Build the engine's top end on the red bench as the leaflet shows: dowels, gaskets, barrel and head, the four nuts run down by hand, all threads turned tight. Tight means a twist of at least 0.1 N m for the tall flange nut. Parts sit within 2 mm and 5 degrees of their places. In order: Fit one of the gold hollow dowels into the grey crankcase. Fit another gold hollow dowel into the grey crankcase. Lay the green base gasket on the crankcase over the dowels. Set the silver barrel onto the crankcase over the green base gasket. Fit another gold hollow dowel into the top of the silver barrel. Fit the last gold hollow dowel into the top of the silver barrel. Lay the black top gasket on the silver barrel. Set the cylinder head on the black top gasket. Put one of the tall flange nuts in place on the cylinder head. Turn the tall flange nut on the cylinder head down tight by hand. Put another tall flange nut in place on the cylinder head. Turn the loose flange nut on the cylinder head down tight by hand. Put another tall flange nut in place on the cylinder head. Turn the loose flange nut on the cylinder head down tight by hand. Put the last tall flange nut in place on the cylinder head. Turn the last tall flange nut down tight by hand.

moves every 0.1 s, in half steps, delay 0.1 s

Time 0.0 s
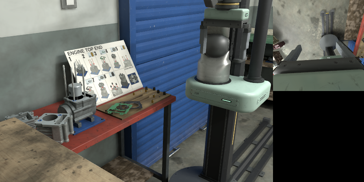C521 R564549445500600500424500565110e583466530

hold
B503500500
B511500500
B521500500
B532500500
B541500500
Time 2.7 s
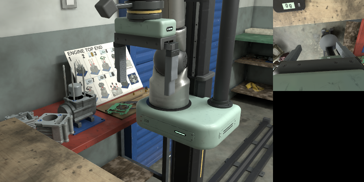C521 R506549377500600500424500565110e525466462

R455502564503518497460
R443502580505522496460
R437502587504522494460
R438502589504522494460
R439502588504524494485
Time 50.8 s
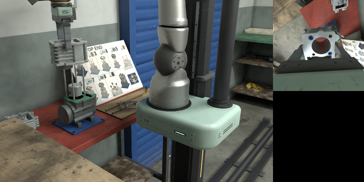C521 R440547485500600500451500587093e526464482

R501498584500468500500
R498510594500468500500
R498514594500470500500
R498512577502476499500
R498508553502484499500
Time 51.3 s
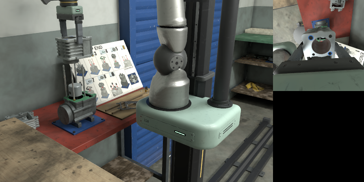C521 R440549509500600499428500569093e524465483

R500502526502492499500
hold
R500494500500500500500
hold
hold
R501504497
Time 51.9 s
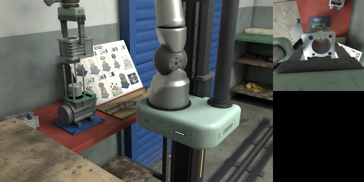C521 R440550514500600500424500565093e521465483

R501514497
R500522500
R500528500
R502524499
R502520499
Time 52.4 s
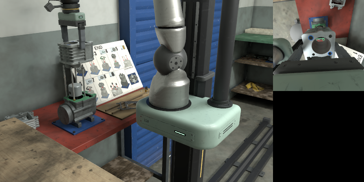C521 R440555514500600500424500565093e519465482

R500528500
R500540500
R500550500
R502554499
R500546500
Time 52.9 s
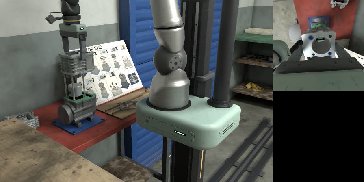C521 R440567514500600500424500565093e513466481

R501538502
R503540501
R502546499
R500552500501498497500
R500550500
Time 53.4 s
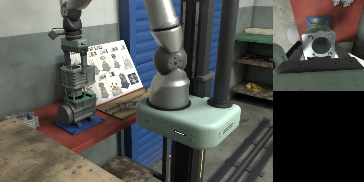C521 R440581514500600500424500565094e504468480

R502540499
R502526499
R500514500
R500508500
R502502499
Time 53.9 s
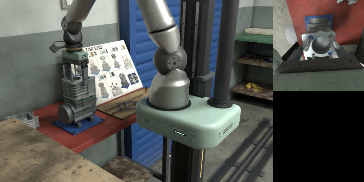C521 R440592514501600500423501564093e496471479

R502500499
R500498500
hold
hold
R500500500500500500516
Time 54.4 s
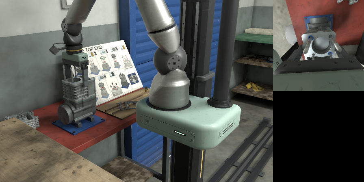C521 R440593514501600500423501564093e495471479

hold
hold
hold
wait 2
R500492500
R503480501
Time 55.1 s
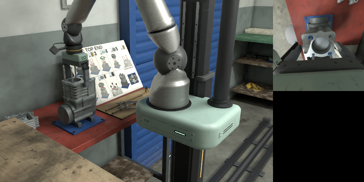C521 R440593514501600500423501564109e495472479

R508470503500502500500
R519468509500502500460
R544476523500504500460
R569486536500506500460
R594496543499508498460
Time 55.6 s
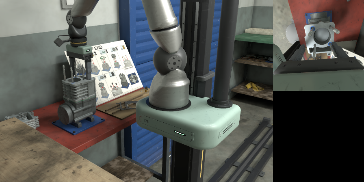C521 R444586518500600501424499565079e503469480

R633498548498514501460
R510496498501500502506 B500501500
hold
hold
hold
